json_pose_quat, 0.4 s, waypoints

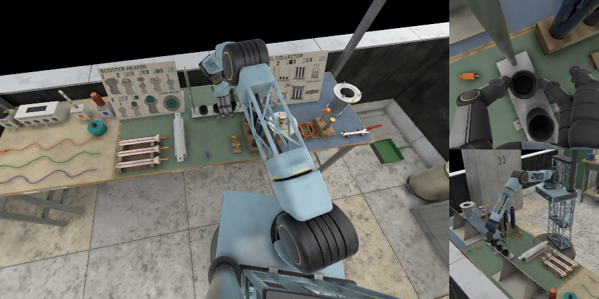R 798 264 809, -9 -47 -88, -99 17 0, 49, tips 0 -38 175, 30 95 176, 0 35 178, -30 95 176. Camera 4 212 1688, 47 6 -88, 12 -99 0
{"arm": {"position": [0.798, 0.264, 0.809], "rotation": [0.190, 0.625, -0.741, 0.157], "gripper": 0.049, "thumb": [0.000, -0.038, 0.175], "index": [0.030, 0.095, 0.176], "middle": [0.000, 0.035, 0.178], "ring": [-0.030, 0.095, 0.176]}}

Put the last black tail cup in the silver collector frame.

{"arm": {"position": [0.799, 0.268, 0.798], "rotation": [0.232, 0.614, -0.729, 0.194], "gripper": 0.034, "thumb": [0.000, -0.025, 0.172], "index": [0.030, 0.095, 0.177], "middle": [0.000, 0.016, 0.173], "ring": [-0.030, 0.094, 0.176]}}
